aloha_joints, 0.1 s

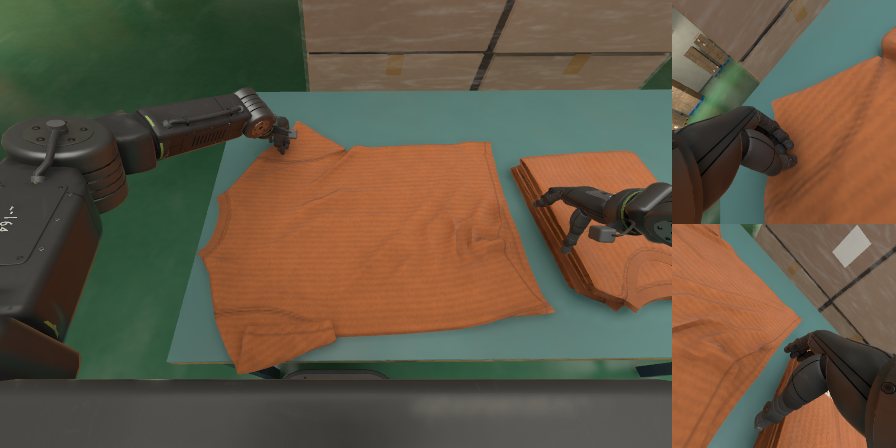R joints 45 101 -68 125 60 -35 37, 403 -400 91, 0 0 -100, 100 9 0, 81, tips 12 -11 103, 18 89 104, 3 89 105, -10 90 102, -24 88 86. L joints 80 24 -105 61 64 -39 45, 685 134 13, 0 0 -100, -99 17 0, 6, tips 13 -30 104, 18 -49 105, 4 -48 105, -10 -49 102, -23 -50 92. Torso joints 692. Base. Head 0 58. Camera 121 -2 547, 53 0 -85, 0 -100 0
[1.397, 0.414, -1.829, 1.057, 1.118, -0.677, 0.783, 0.08, 0.013, -0.030, 0.104, 0.018, -0.049, 0.105, 0.004, -0.048, 0.105, -0.010, -0.049, 0.102, -0.023, -0.050, 0.092, 0.784, 1.768, -1.178, 2.188, 1.053, -0.606, 0.653, 1.00, 0.012, -0.011, 0.103, 0.018, 0.089, 0.104, 0.003, 0.089, 0.105, -0.010, 0.090, 0.102, -0.024, 0.088, 0.086, 0.692, 0.000, 0.000, 0.000, 0.000, 1.013]

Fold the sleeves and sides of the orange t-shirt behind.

[1.393, 0.414, -1.827, 1.044, 1.128, -0.672, 0.767, 0.07, 0.013, -0.031, 0.104, 0.018, -0.049, 0.105, 0.003, -0.049, 0.106, -0.010, -0.049, 0.102, -0.023, -0.050, 0.092, 0.784, 1.766, -1.177, 2.187, 1.054, -0.609, 0.652, 1.00, 0.012, -0.011, 0.103, 0.018, 0.088, 0.104, 0.002, 0.089, 0.105, -0.010, 0.090, 0.103, -0.024, 0.087, 0.086, 0.692, 0.000, 0.000, 0.000, -0.001, 1.013]
